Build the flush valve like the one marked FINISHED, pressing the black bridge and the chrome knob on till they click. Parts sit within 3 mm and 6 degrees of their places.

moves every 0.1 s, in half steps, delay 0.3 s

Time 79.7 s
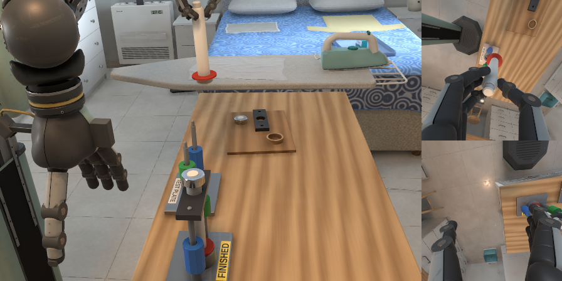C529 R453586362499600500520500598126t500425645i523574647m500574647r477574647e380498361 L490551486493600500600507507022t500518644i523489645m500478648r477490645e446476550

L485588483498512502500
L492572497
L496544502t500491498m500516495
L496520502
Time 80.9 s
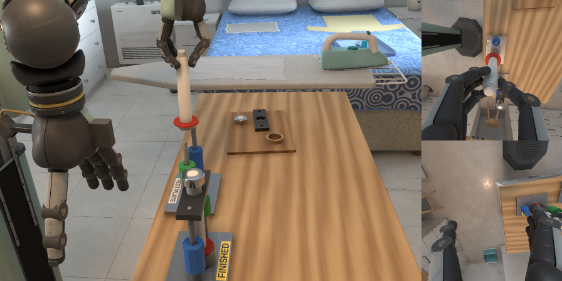C529 R453586362499600500520500598126t500425645i523574647m500574647r477574647e380498361 L482573474491600499599508487022t500518645i523490645m500478648r477491645e458485546

L499586506498500498500m500514495
L498594504m500515495
L496588502
L498572502
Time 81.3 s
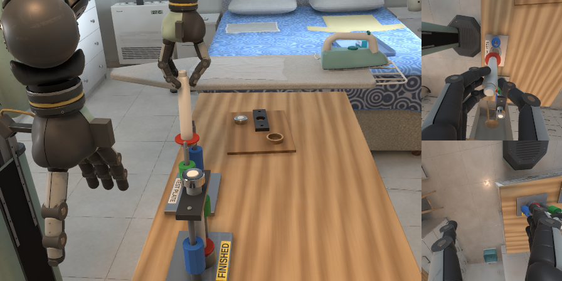C529 R453586362499600500520500598126t500425645i523574647m500574647r477574647e380498361 L481589475493600497599507487023t500519645i523489645m500478648r477490645e465493548

L498552502
L498532502e509516491
L498514502e503506494
Le502502498
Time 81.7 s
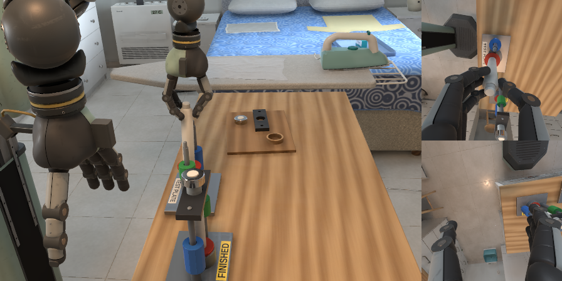C529 R453586362499600500520500598126t500425645i523574647m500574647r477574647e380498361 L481606475493600498599507486023t500519645i523489645m500479647r477490645e472501545

L498498502
hold
hold
L496500504498500496500
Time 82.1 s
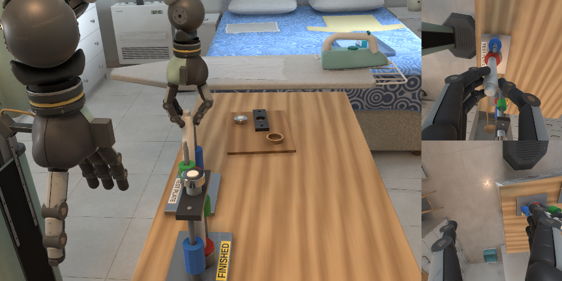C529 R453586362499600500520500598126t500425645i523574647m500574647r477574647e380498361 L481608475493600497599507486023t500519645i523489645m500479647r477490645e472502545

L496504504498500494500
L496504504500500494500
L496506504500500496500
L498506502
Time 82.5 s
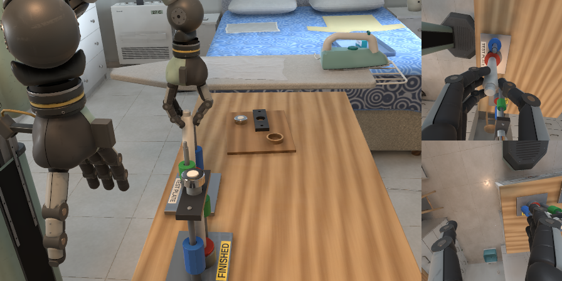C529 R453586362499600500520500598126t500425645i523574647m500574647r477574647e380498361 L481608475494600497599505486023t500519645i523489645m500479647r477490645e472502545

L498508502
L498510502
L498510504
L498508504
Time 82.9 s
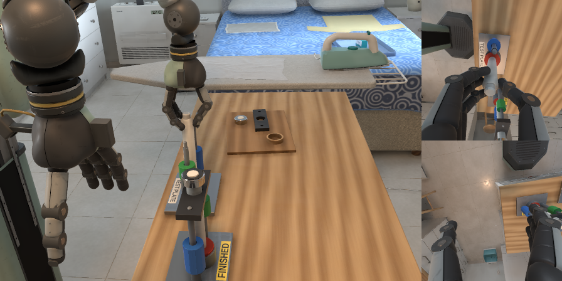C529 R453586362499600500520500598126t500425645i523574647m500574647r477574647e380498361 L481610475497600496599503486023t500519645i523489645m500479647r477490645e472502545

L498508502
L498508502
L498508502
hold
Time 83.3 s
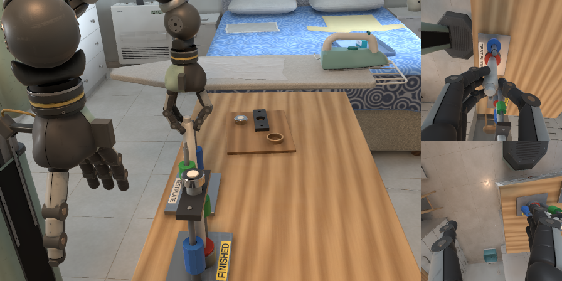C529 R453586362499600500520500598126t500425645i523574647m500574647r477574647e380498361 L481613476497600496599503486023t500519645i523489645m500479647r477490645e473504545

hold
L498498504
hold
hold
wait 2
